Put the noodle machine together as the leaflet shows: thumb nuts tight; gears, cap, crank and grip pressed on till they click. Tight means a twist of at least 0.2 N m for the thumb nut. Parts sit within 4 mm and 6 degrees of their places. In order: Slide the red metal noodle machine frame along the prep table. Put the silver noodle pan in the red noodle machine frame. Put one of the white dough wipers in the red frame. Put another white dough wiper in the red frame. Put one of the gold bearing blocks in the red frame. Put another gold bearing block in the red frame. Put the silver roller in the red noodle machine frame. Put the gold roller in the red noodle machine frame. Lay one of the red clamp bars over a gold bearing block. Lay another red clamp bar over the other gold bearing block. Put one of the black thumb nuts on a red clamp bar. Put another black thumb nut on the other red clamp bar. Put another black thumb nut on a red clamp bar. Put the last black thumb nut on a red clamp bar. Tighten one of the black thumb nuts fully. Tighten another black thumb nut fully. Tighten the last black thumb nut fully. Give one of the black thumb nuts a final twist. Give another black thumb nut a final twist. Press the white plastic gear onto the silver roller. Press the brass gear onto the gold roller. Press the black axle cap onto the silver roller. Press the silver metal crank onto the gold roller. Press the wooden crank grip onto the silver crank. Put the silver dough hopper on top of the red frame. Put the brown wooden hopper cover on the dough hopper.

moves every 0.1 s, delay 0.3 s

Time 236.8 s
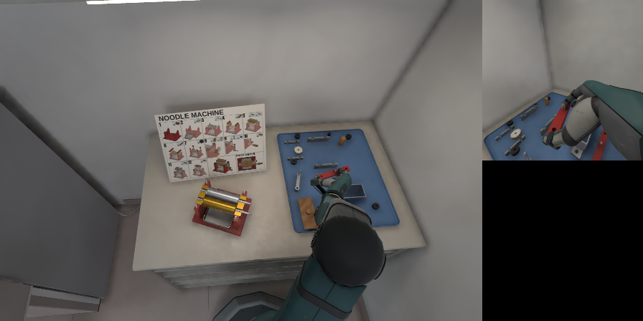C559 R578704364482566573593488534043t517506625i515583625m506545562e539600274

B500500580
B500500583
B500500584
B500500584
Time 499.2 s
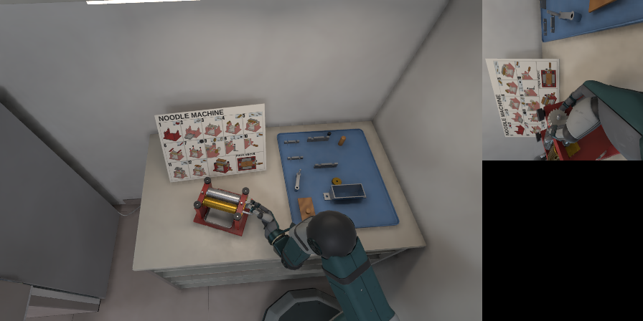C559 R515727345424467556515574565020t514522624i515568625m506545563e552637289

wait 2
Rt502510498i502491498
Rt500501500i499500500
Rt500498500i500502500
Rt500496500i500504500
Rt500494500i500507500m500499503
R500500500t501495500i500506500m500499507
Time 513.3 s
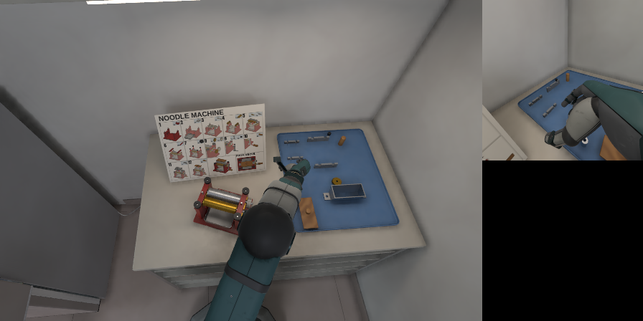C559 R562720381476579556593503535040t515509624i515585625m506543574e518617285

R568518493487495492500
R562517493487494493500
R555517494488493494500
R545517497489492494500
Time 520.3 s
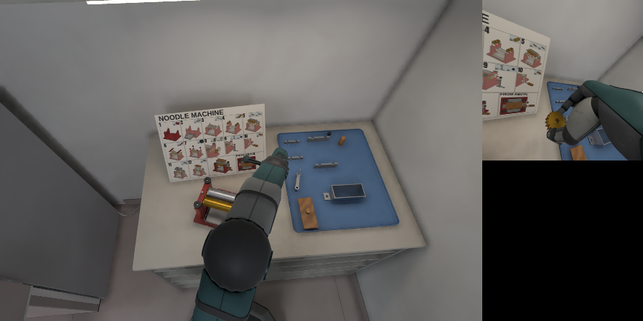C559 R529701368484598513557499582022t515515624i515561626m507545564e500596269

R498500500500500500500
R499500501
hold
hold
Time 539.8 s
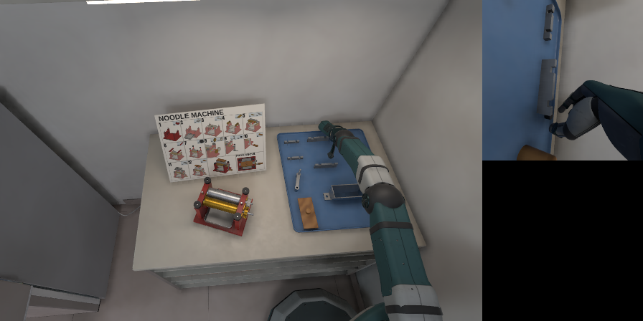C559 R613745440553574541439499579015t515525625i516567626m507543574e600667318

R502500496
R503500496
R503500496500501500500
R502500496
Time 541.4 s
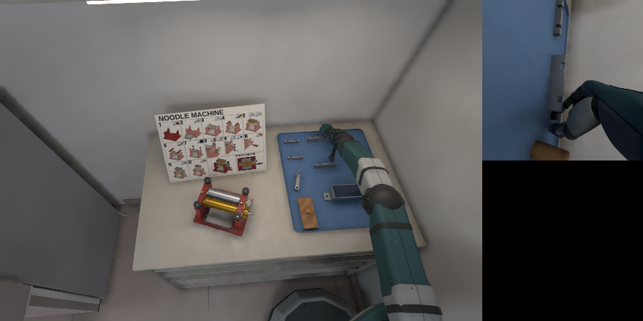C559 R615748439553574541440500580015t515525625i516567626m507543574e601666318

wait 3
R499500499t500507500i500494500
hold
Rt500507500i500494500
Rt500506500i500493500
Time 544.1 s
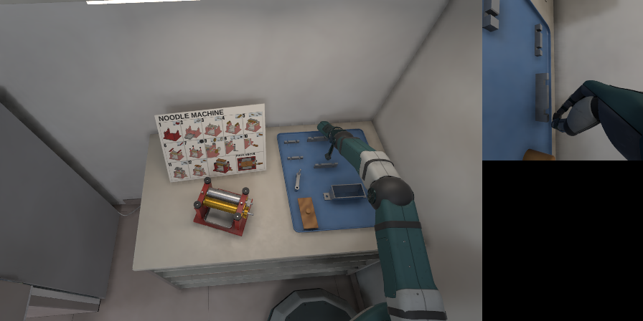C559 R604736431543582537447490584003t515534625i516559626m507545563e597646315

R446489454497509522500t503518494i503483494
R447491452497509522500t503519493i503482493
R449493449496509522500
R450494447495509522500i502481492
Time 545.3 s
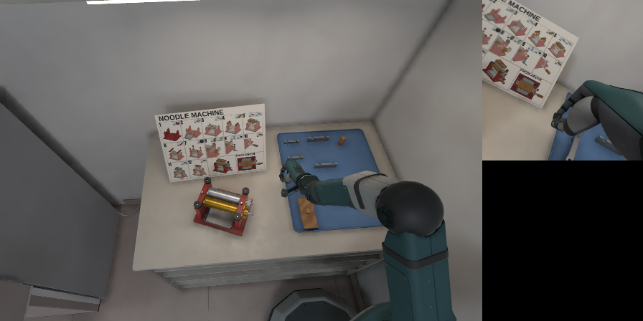C559 R544726367466592518505482598002t516535624i516558625m507546563e576607289

R471501460489510520500
R472501471490509518500
R475501485493505512500t502516495i503485495
R479501496496502506500t501511497i502490497
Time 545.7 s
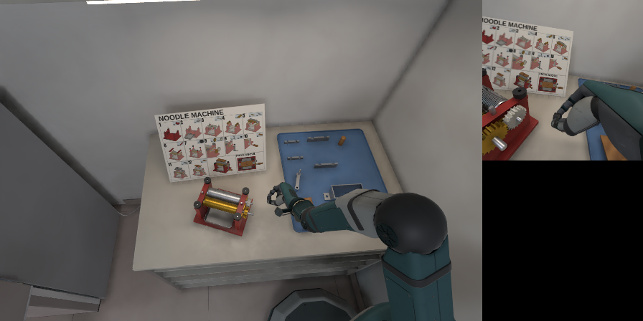C559 R531726346442580513523501597002t516535624i516558625m507546563e571603282

R487500501t500509497i501492497
Rt501509497
R499500500500500500500
hold
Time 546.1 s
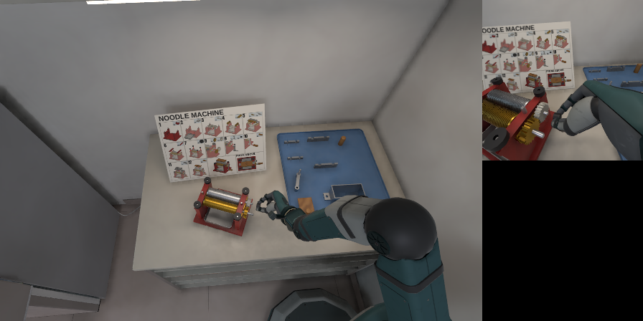C559 R522726342433574510527511596003t515534624i516559626m507546563e567604281

hold
hold
R500501499504503507500
R500502498507506513500
R500502498506504510500t501510497i501490497
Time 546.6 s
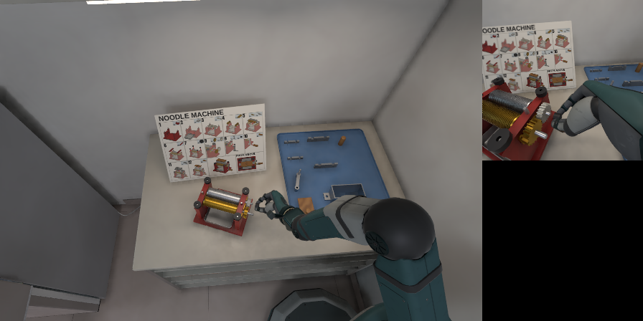C559 R522726342433574510527511596003t515534624i516559625m507546563e567604281

Rt501512497i502488497
R500500500t501510497i501490497
R500500500500500501500t501509497i501491497
hold
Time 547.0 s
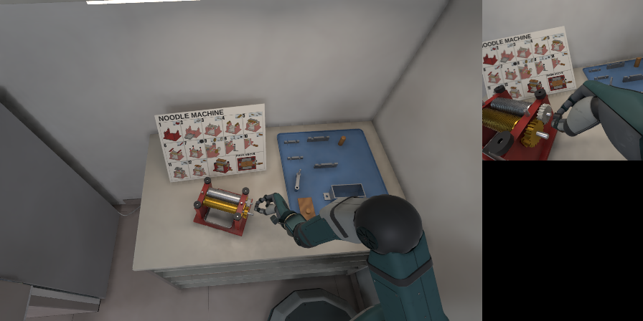C559 R522726342426564519530507595003t515534624i516559626m507546563e565607285

hold
R496500502499500501500
R491501504499500502500
R488501505498500502500
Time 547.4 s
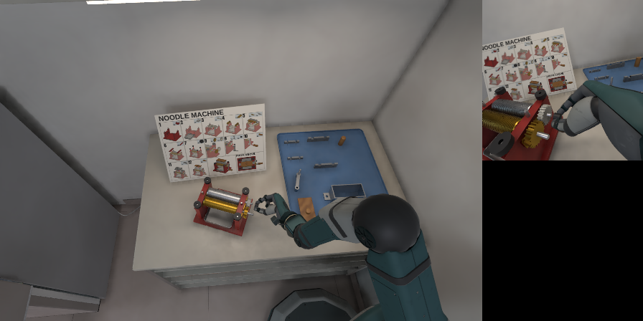C559 R522726342425564519531507595003t515534624i516559625m507546563e565607285

R489500504t501507498i501493498
Rt500502500i500498500
R498500501t500499500i500501500
R498500501500500500500t500497500i499503500
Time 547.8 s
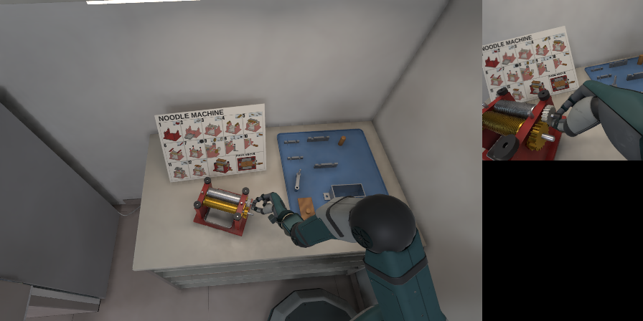C559 R518726344424563518531510595003t515534624i516559625m507546563e563608285

Rt500496500i499504500
Ri500504500
hold
R498500500t501496500i500504500
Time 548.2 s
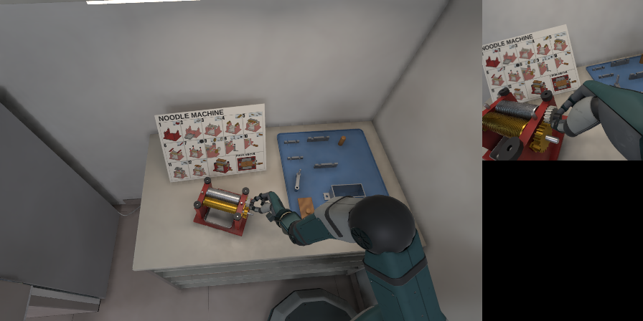C559 R517726344424563517530511595005t515532624i515560625m507546563e563608285

R499500500
R503499499t501495501
R509499497501501499500t501494501i500504501
R511499496i499501501
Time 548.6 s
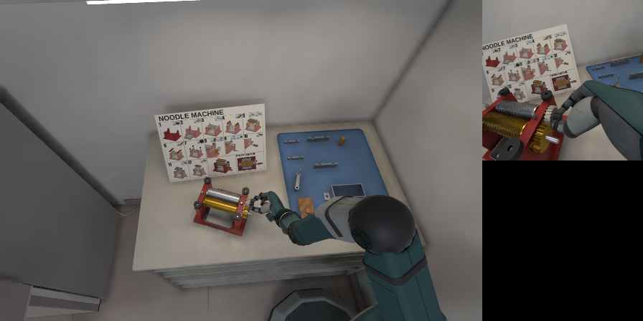C559 R517726344424563517530511595007t515532623i516562625m507546563e563608285

R510500497t500499500m500499503
R506500498t500502500i500499500m500497505
R502500500500500500500t499502500m500497506
Rm499500506
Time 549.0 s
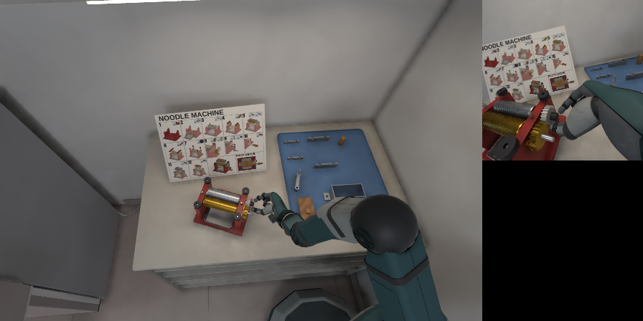C559 R521726343425563519531509594013t516527624i515566626m507545563e565607285

Rt499505500i500494500m499501507
hold
Ri501494500
Rt500504500i501493500m500500501
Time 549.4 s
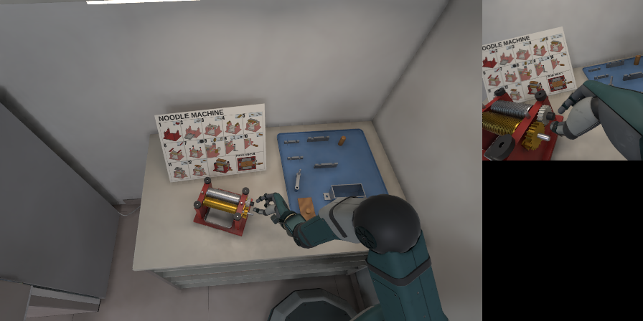C559 R521726343425563519532509594010t515529624i515565626m506543570e565607285

Rt500504500i501494500
Rt500504500i500493499
Rt500504500i500495499
Rt500504500
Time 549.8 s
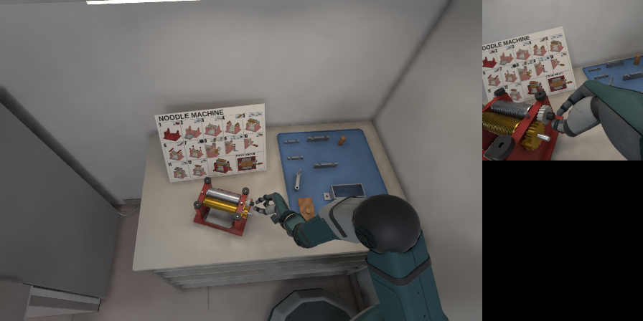C559 R521726343425563519532509594000t515535624i516556626m506543574e565607285

Rt500504500
R498500500t500505500i500499500
R495500501t500503499i500496499
R494500502t501509497i502489497m500500498
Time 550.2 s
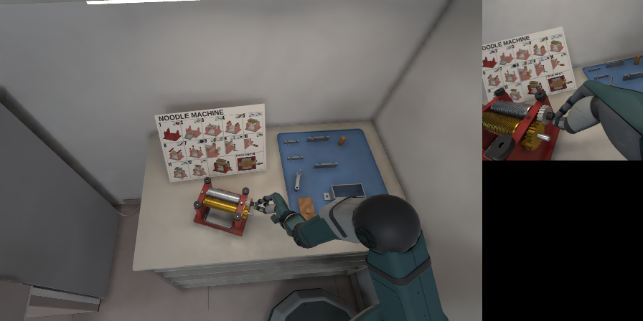C559 R521726343425563519532509594000t515538625i517552626m506543574e565607285

R494500502t502515494i503483493m500500497
R494500502500500500500t502518493i503481492m500500497
R495500501t502518492i503480491m500500497
R499499500t502518493m500500497
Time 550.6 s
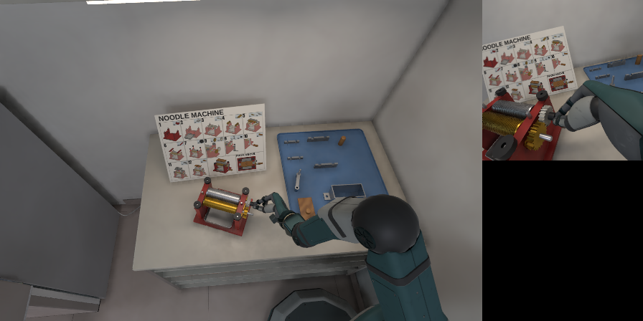C559 R520726343425563518531510594000t515540624i517551626m506544573e564608285

R503500499t503517493
R503500499t503510496i502489495m501500500
Rt502497499i499503499m500500503
R501499500t501488500i498514500m500500505
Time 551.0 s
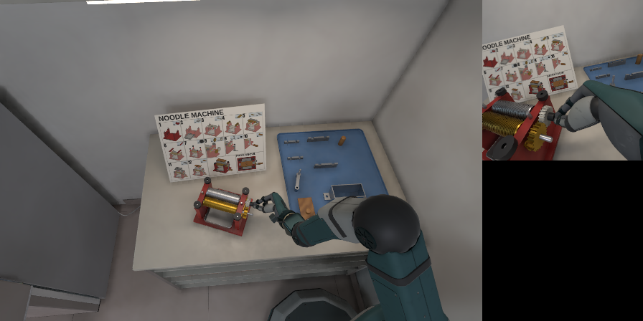C559 R520726343425563518531510594000t514542624i517550625m506544569e565607285

R500500500500500500500t501487501i497513500
R501500500t500490501
Rm500500501
hold
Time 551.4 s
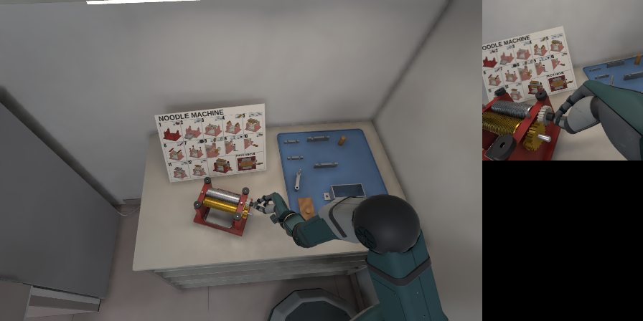C559 R521726343425563519532510594004t515533624i516560625m506543573e565607285

R499500500
R496500501
R493500502
R492500503500499501500
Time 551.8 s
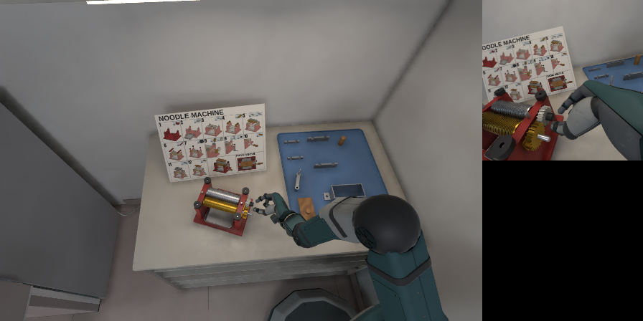C559 R521726343425563519532510594010t515529624i516564625m506544574e565607285

R494500502
R497500501
R499500501
Rt500505500i500496500
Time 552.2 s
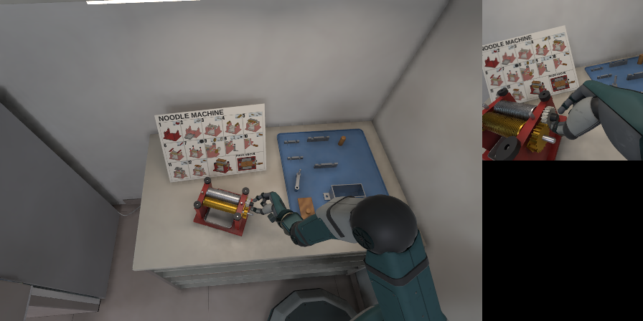C559 R518726344424563518531510595010t515529624i516564625m506544574e564608285

R500500500
Ri500495500
R500500500t500499500i500495500
Rt500501500i500499500
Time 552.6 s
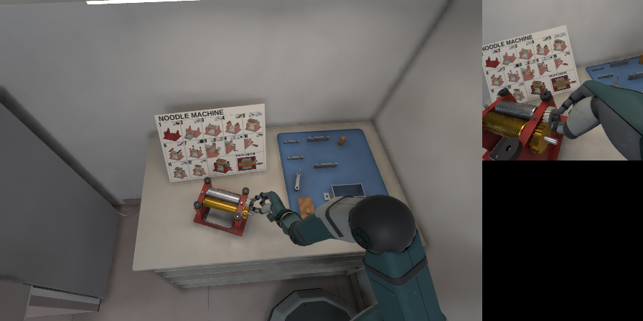C559 R518726344424563518531510595006t515531624i516562625m506544574e564608285

Rt501508498i501493498m500500499
Rt501516495i502487495m500500497
Rt502519493i503483493
Rt502518494m500500497
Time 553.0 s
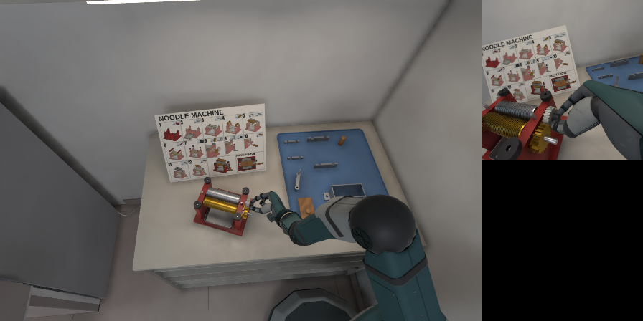C559 R518726344424562518531510595005t515532624i516559626m506544574e564608285

Rt502518494i503483493m500500497
Rm500500497
R501500500m500500497
R502500499
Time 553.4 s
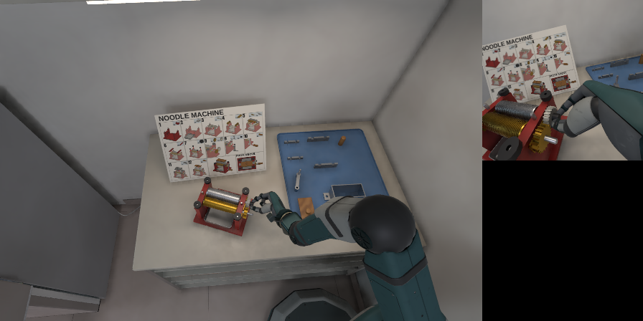C559 R518726344424562518531510595003t515533624i516558625m506544570e564608285

R504500499t502519494m500500497
R504499499
R502499499500500500500
Rm500500497
R501500499
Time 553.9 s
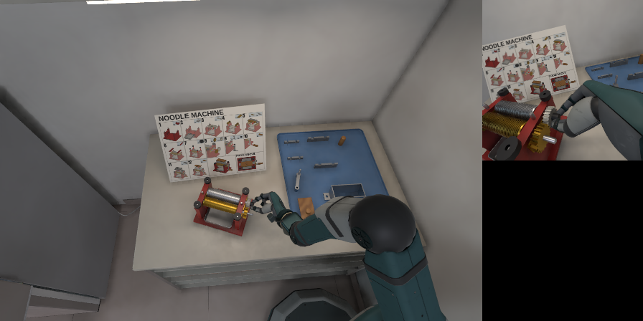C559 R519726343424563518531510595003t516533624i516558625m506544566e564608285

hold
Rt500514495i502487495m500501499
Rt500505499i501496499m500500501
Rt500499500i500501500
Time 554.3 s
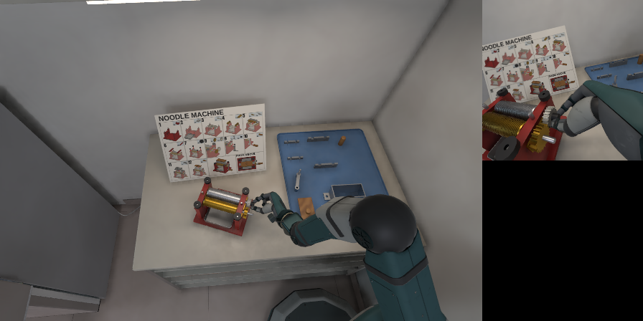C559 R519726343424563518531510595003t516533624i516559625m507545563e564608285

Rt500497500i500503500
Rt500495500i499504500
Rt499494500i499506500m500499504
Rt500496500m500499505
Rt500499500i500503500m500500503
R501500499m500500502
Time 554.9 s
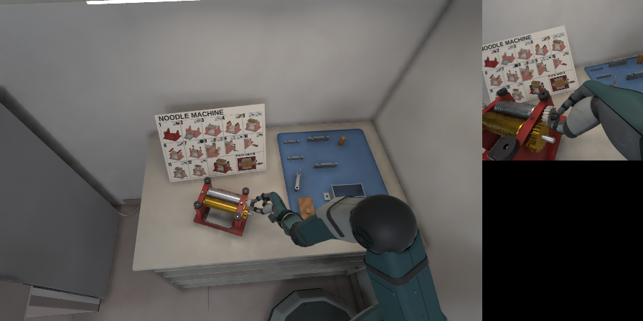C559 R519726343424563518531510595012t515527625i515565625m507543567e564608285

R510500496500501500500m500500502
R520499495500503500500
R532499500500506500500m500500502
R540500508500509500500m500500502
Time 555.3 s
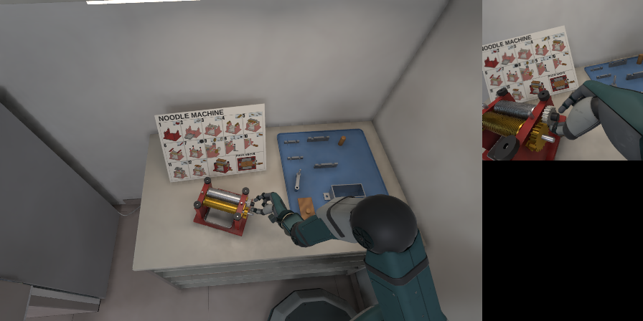C559 R521726343424563519532510594013t515527625i515567625m507543569e565608285

R544500517500511500500m500500502
R543500523500511500500m499500502
R538500524500510500500m499500502
R531501520500508500500
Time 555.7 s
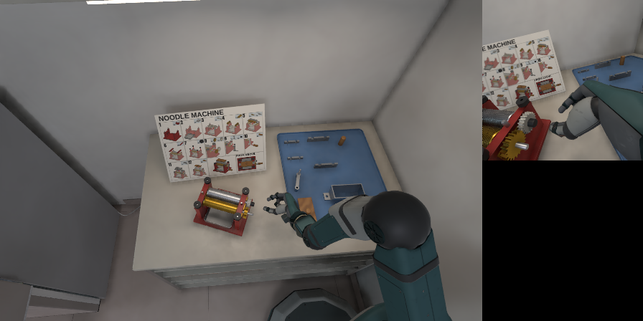C559 R536726346427563527542510590012t515527625i515567625m507543572e571606287

R519500512m500501501
R508500505500502499500
hold
hold
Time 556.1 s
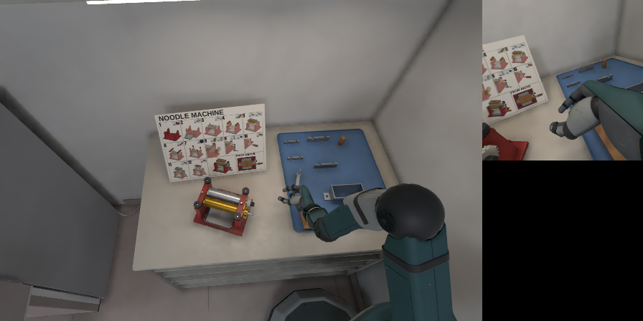C559 R548726354430563535552510585012t515527625i515567625m506543574e577607290

R501500500500500500500
Rt500496501i500505502m500500505
Rt499484502i500516502m499504521
Rt500471501i503529501m498525543
Rt500466498i506531497m499549545
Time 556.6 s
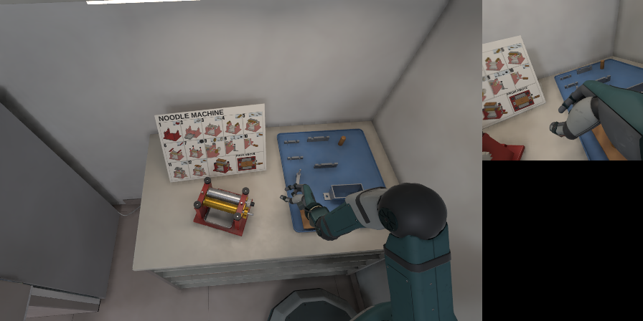C559 R548726354431563535552510585016t515525625i515570627m506543577e577607290

Rt500475496i505522496m500557528
Ri506511497m502536508
Ri504507498m502520500
hold
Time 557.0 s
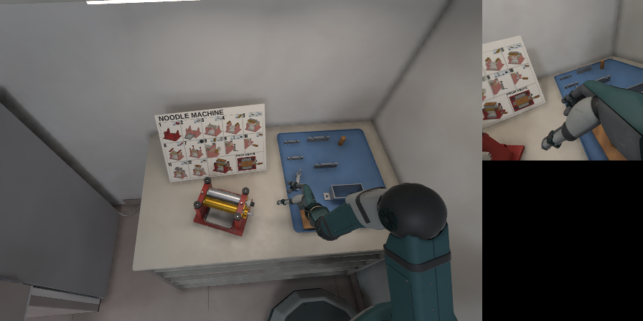C559 R548726354431563535552510585084t515493624i520599626m505587625e577607290

hold
R505496508499497493500m500501500
R511493516498494485500
R520490525496492481500
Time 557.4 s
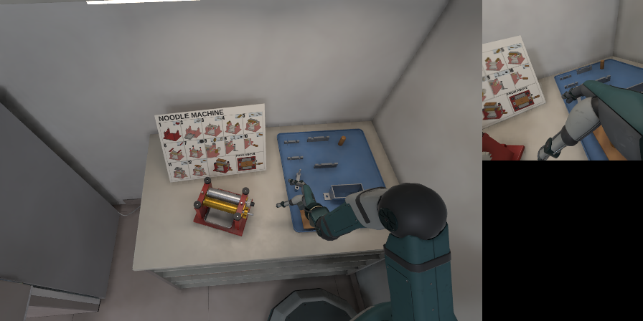C559 R548726354431563535552510585096t515488623i524605625m506606625e577607290

R526490531495492479500
R532491535494491478500
R535493536494489478500
R533500532494488480500
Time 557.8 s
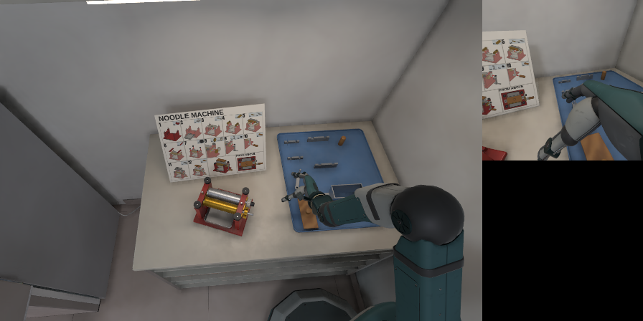C559 R556723363445580526545502589096t515488623i524605625m506606625e582603286

R527507526494488483500
R516513516496491489500
R507515508498495494500
R502511502
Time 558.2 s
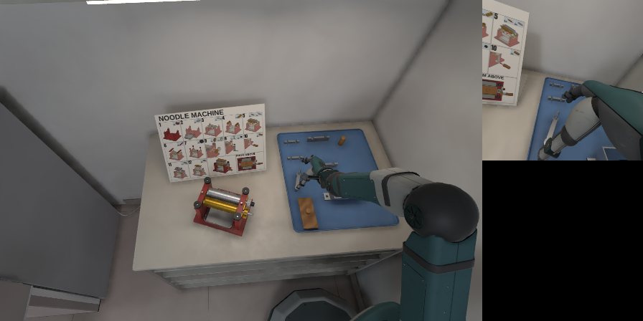C559 R569724375467594511529499596096t515488623i524605625m506606625e587605289

R501504500500499499500
hold
hold
R498508501
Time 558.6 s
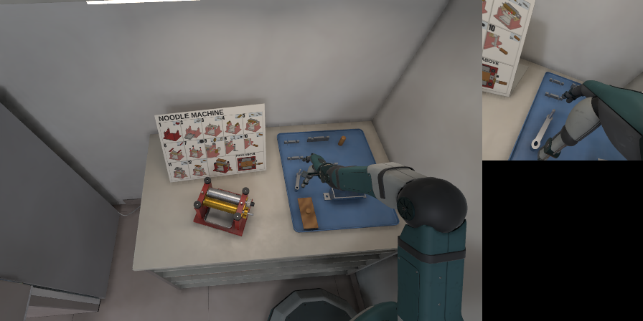C559 R571728377472596507525500597096t515488623i524605625m506606625e588608293

R496517501500500501500
R495524502
R495527501
R496527501501500501500
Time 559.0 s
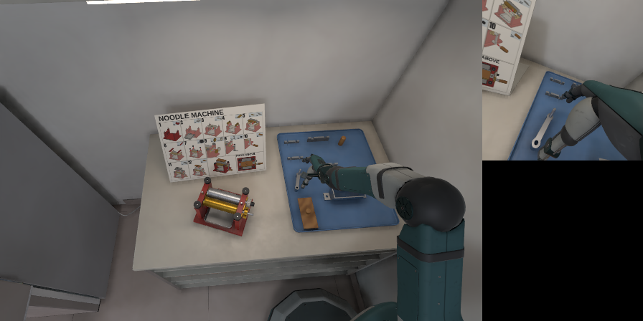C559 R570731377472596507524500597096t515488623i524605625m506606625e587610295

R496525501
R497520501
R498515500
R499508500
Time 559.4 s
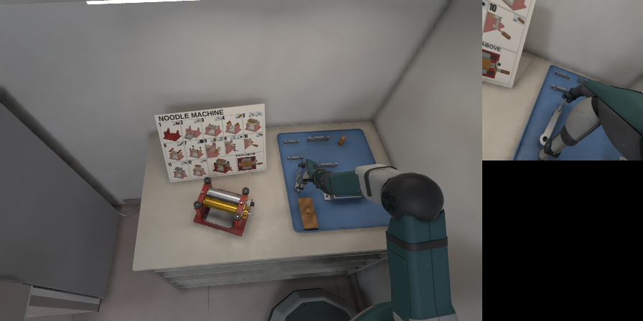C559 R568743378471595508524500597096t515488623i524605625m506606625e586617301

R500502500500500500500
R500500500
hold
hold
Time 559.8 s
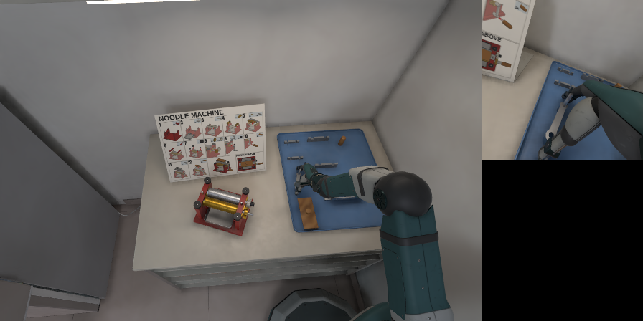C559 R567746378471595507524500597096t515488623i524605625m506606625e585620303

hold
R500500500t500510502i500495501m500495500
hold
Ri500496500m500495500
Rt500501500i500505499m500495500
Rm500495500
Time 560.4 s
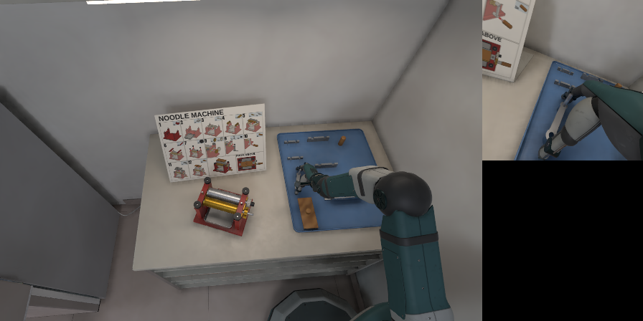C559 R567746378471595508524500597092t515494624i524599626m506603625e585620303

Rm500495500
Rm500495500
Rt500499500m500495500
Rm500495500
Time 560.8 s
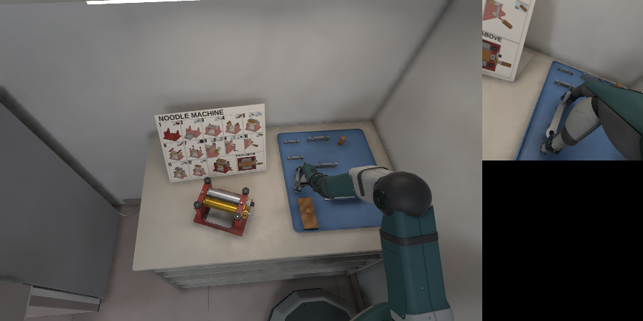C559 R567746378471595508524500597088t515495624i524602626m506596625e585620303

Rm500495500
Rm500495500
Rm500495500
Rm500495500
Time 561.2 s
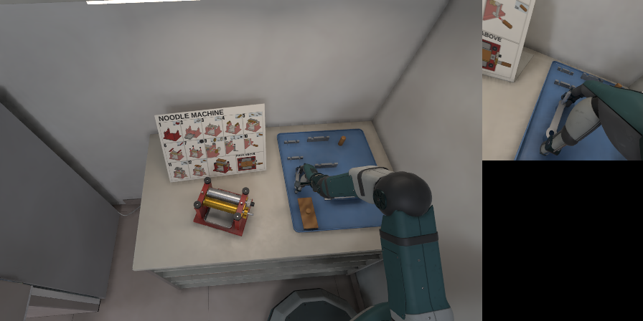C559 R567746378471595508524500597087t515494624i524602626m506591625e585620303

Rm500495500
Rm500495500
Rm500495500
Rm500495500
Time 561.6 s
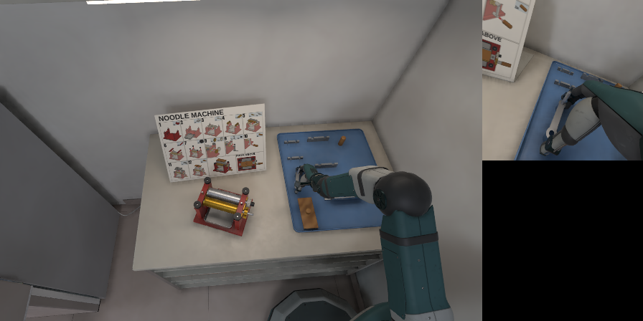C559 R567746378471595508524500597084t515494624i524602626m506584625e585620303

Rm500495500
Rm500495500
Rm500495500
Rm500495500
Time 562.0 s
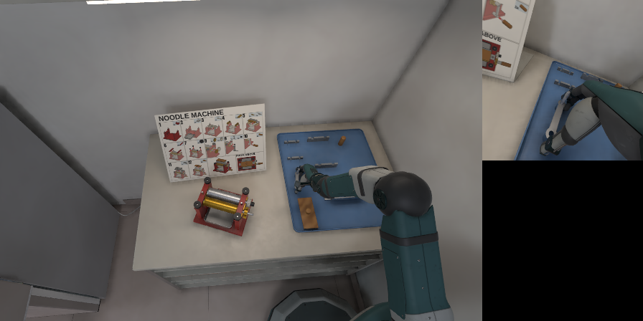C559 R567746378471595508524500597081t515494624i524602626m506579625e585620303

Rm500495500
Rm500495500
Rm500495500
Rm500495500
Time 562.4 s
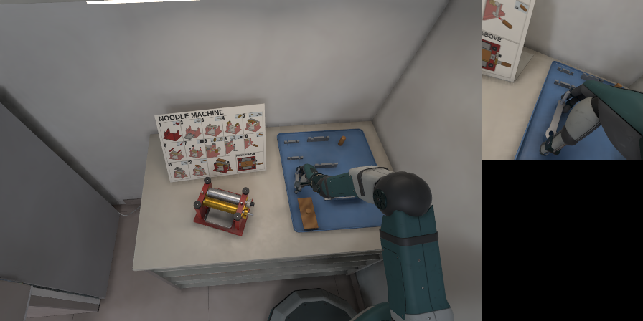C559 R567746378471595508524500597078t515494624i524602626m506572625e585620303

Rm501495500
Rm501495500
Rm500495500
Rm500495500
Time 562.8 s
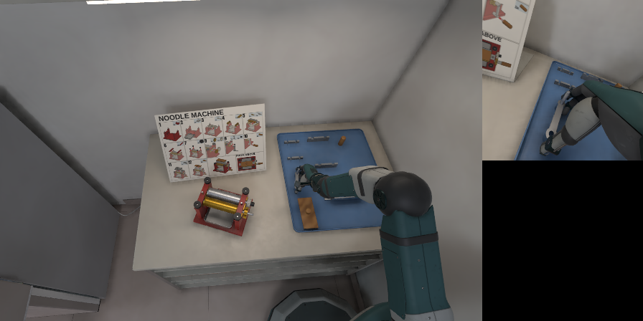C559 R567746378471595508524500597075t515494624i524602626m506567625e585620303

Rm500494500
Rm500495500
Rm500494500
Rm500494500
